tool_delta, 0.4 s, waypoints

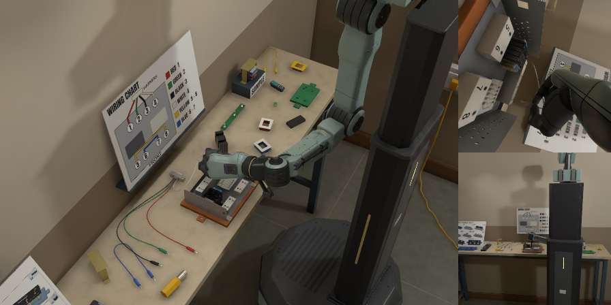R -48 1366 1268, -32 37 87, -94 -4 -33, 0, tips 22 44 129, 25 66 131, 8 54 76, -13 52 67. Base. Camera 1472, 0 73 69, 100 0 0

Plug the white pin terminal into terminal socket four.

R515499506500500500500t501506497i501494497m500500501r500500500 B500500500
